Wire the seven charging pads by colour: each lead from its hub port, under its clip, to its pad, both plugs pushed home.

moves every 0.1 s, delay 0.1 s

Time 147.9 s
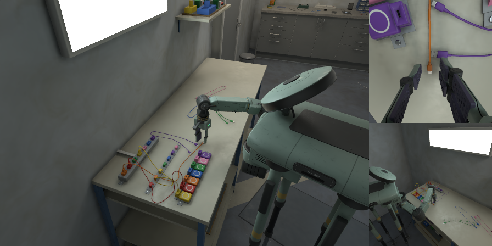C534 R522724537500600501419500559030e610677541

R504511504500499500500
R500509500
R497506496
R495503493
R495501493
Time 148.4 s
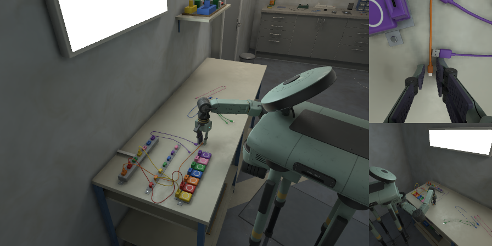C534 R522728537500600500418500558021e612680541

R497500496
R499500498
hold
R500500500500500500489
hold
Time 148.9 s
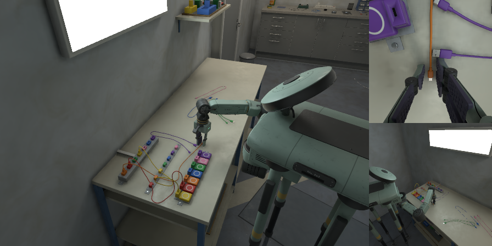C534 R521728536500600500418500558021e611680541

hold
hold
R500500500500500500497
hold
hold
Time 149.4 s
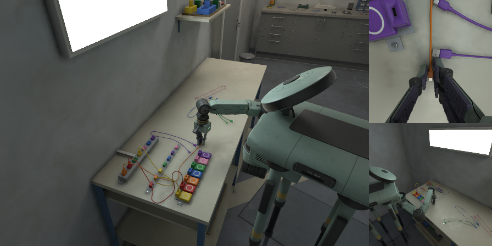C534 R521728536500600500418500558011e611680541

R500489500
R499477499
R497469496500500501500
R493466492499501502500
R486463484499501504500
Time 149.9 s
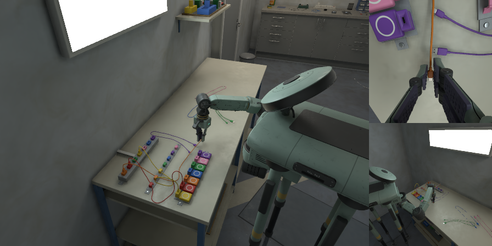C534 R520718535499600500418499558010e610676541

R478459476499501505500
R473458470498502507500
R472459467497502507500
R471460464497502507500
R470463462497502507500
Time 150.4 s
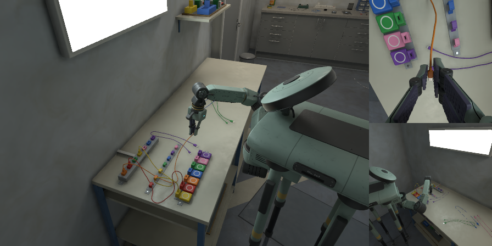C534 R508696520488599497421492561010e600665540

R470468458496502506500
R470472455495502505500e462489501
R470477450495502504500e457493501
R470483449494502504500e452500502
R472488448494502503500e449503500
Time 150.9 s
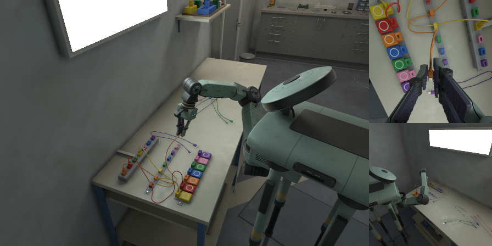C534 R492681496479597491424490564010e581656539

R472491447494501502500e447503496
R471492444494501501500e447500491
R473494446494503501500e449500488
R478503452494511498500e453503487
R484515461495518493500e459505487
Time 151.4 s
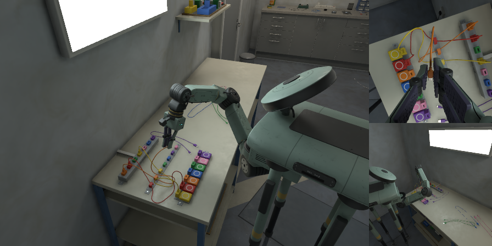C534 R477676467476595482428495569010e553656536

R495525481498523490500e472511493
R505531499500526489500e489508499
R511534511502527489500e505501503
R514535516504527490500e511498504
R515535518505527491500e506508507
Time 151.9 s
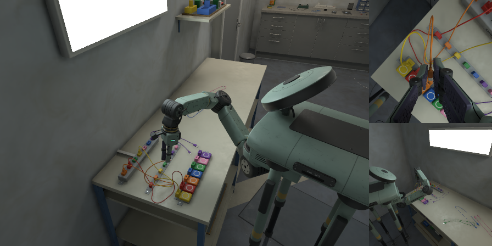C534 R477691462488599489466506594010e542658532

R515535518505527492500e506509507
R515535516505526496500e513502507
R515533514505524501500e518499507
R514531510504522506500e517511512
R513531508503521510500e517516512
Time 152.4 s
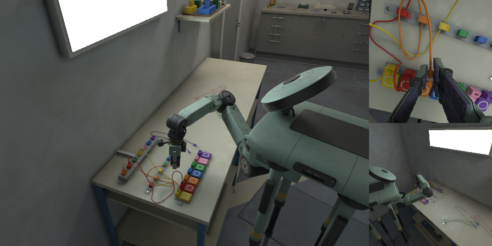C534 R485710471492600503513499599010e548660536

R511527507502518511500e519510510
R509521505501514509500e518503507
R505511502501508505500e509501504
R502504501e503500501
R500500500
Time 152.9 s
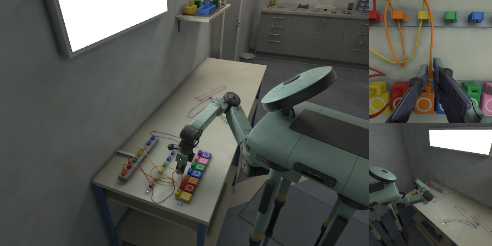C534 R490721473479597509538500593010e556665540

hold
hold
hold
hold
hold
R503505498500500501500
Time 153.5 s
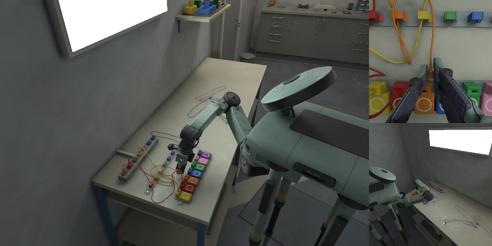C534 R490721473479597509538499593010e556665540

R507509496499500501500
R507507496
R505502498
R504498498500500499500
R503495499499500498500
